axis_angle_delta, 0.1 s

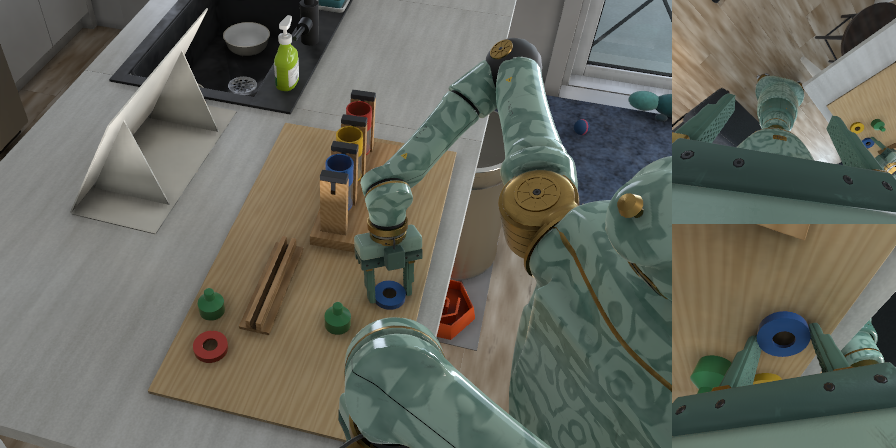R 169 -435 935, 4 25 -97, -99 15 0, 58. L 435 49 1297, 0 0 -100, 0 -100 0, 110. Base. Camera 599 312 1983, -28 -64 -71, -92 40 0

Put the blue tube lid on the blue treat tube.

right position: 0.0 -0.1 0.5; gripper: 4.5
left position: 0.0 0.0 0.0
base: 0.0 0.0 0.0
